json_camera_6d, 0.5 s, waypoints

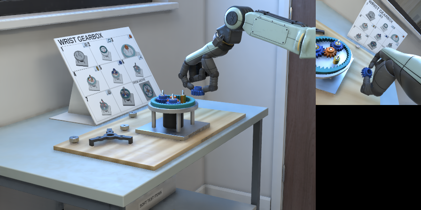R 126 -42 1623, -1 97 25, -77 -17 61, 20, tips 23 28 129, 23 82 131, 8 53 79, -13 51 70. Camera 451, -2 -97 -24
{"arm": {"position": [0.126, -0.042, 1.623], "rotation": [-0.634, 0.193, -0.749, -0.773, -0.165, 0.612], "gripper": 0.020, "thumb": [0.023, 0.028, 0.129], "index": [0.023, 0.082, 0.131], "middle": [0.008, 0.053, 0.079], "ring": [-0.013, 0.051, 0.070]}}

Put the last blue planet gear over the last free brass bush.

{"arm": {"position": [0.095, -0.069, 1.565], "rotation": [-0.871, 0.125, -0.476, -0.492, -0.225, 0.841], "gripper": 0.005, "thumb": [0.023, 0.032, 0.128], "index": [0.024, 0.075, 0.128], "middle": [0.008, 0.054, 0.076], "ring": [-0.013, 0.052, 0.068]}}
